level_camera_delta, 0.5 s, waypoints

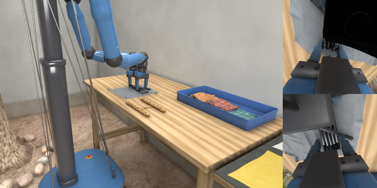R 6 445 1452, -3 100 5, 84 0 54, 65. L -54 461 1544, 3 100 -5, -84 0 -54, 50. Base. Camera 478, 0 32 95, 100 -1 0

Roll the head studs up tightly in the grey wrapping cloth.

R500516499499500500500 L501500500500500500499 B500500500
